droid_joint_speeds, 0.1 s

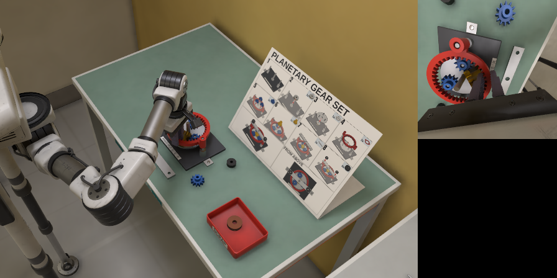R joints 77 101 -76 124 -73 95 105, 614 -90 927, 0 0 -100, -83 -55 0, 16. Torso joints 551. Base. Camera 311 -909 1932, 29 59 -76, 90 -44 0

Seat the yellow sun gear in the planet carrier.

[0.00, -0.02, -0.03, 0.02, -0.03, -0.02, 0.01, 1.00, 0.000, 0.000, 0.000, 0.00]
